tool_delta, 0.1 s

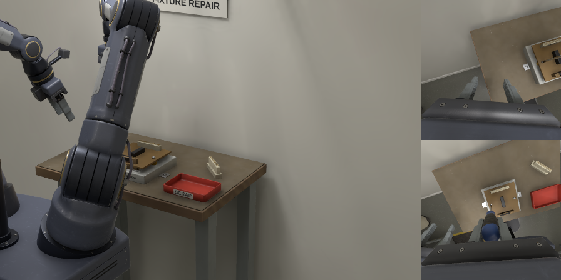R -239 559 1767, 0 100 0, 73 0 -68, 29. L -409 648 1853, 34 90 26, 60 0 -80, 58. Base. Camera 769, 0 37 93, 100 0 0

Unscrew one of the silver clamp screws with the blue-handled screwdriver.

R500500503500500442471 L500500500 B500500500
